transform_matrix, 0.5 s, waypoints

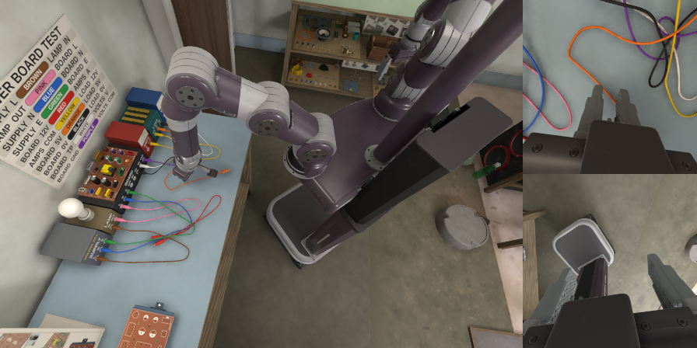R 189 -353 226, 0 0 -100, -35 -94 0, 94. L 314 497 67, 27 12 -96, 45 -89 1, 20. Base. Camera -148 513 872, 35 -27 -90, -56 -83 4
right matrix: 0.938 -0.348 -0.002 0.189 -0.348 -0.938 -0.003 -0.353 0.000 0.004 -1.000 0.226; gripper: 0.094
left matrix: 0.854 0.447 0.268 0.314 0.430 -0.895 0.123 0.497 0.295 0.010 -0.956 0.067; gripper: 0.020
base: 0.000 0.000 0.000

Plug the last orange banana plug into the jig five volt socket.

right matrix: 0.938 -0.348 -0.003 0.189 -0.348 -0.938 -0.002 -0.353 -0.002 0.002 -1.000 0.226
left matrix: 0.940 0.043 0.339 0.312 0.053 -0.998 -0.021 0.476 0.338 0.037 -0.941 0.070; gripper: 0.024
